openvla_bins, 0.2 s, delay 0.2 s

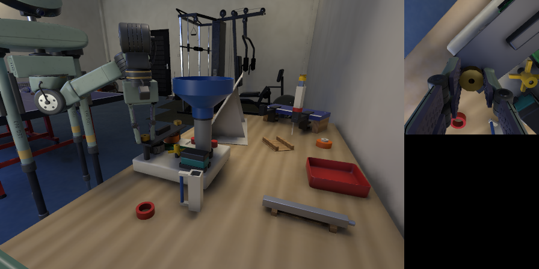R -163 -1 569, -1 94 34, 92 -13 37, 25. Base. Camera 313, 0 -94 -34

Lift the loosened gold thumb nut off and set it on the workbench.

128 126 128 127 114 122 34 128 128 128
